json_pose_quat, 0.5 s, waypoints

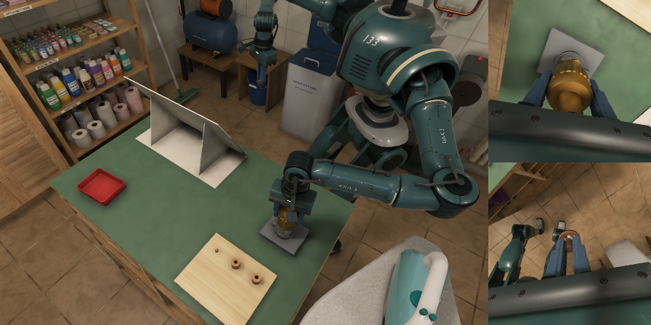R 371 -176 200, 0 -1 -100, 35 -94 1, 11. L 421 382 105, 0 0 -100, 82 -57 0, 55. Base. Camera 628 775 805, -13 -65 -75, -98 19 1
{"right": {"position": [0.371, -0.176, 0.200], "rotation": [0.003, 0.984, 0.177, 0.000], "gripper": 0.011}, "left": {"position": [0.421, 0.382, 0.105], "rotation": [0.001, -0.887, -0.462, -0.001], "gripper": 0.055}, "base": [0.000, 0.000, 0.000]}

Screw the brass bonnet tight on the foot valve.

{"right": {"position": [0.372, -0.176, 0.200], "gripper": 0.009}, "left": {"position": [0.422, 0.382, 0.105], "rotation": [0.002, -0.995, 0.097, 0.005], "gripper": 0.045}}
